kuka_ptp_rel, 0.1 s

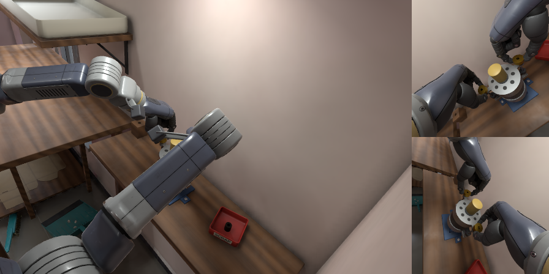R joints 6 44 -8 67 38 -79 -45, 629 -103 154, 8 10 -99, 64 76 13, 10, tips 15 28 124, 15 63 125, 7 45 62, -10 43 55, -22 42 51. L joints 11 52 -57 75 16 -68 38, 629 18 153, 13 -2 -99, -98 17 -13, 10, tips 15 -30 124, 16 -64 125, 6 -45 63, -10 -42 56, -22 -42 51. Torso joints 650. Base. Camera 268 -427 587, 63 51 -59, 70 -70 16

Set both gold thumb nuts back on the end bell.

R: PTP_REL {A1 -0.57, A2 1.91, A3 -1.03, A4 -1.95, A5 -1.71, A6 -1.63, A7 1.52}
R: GRIP(0.0)
L: PTP_REL {A1 -1.40, A2 1.86, A3 1.18, A4 -2.90, A5 3.08, A6 -1.89, A7 -1.57}
L: GRIP(0.0)
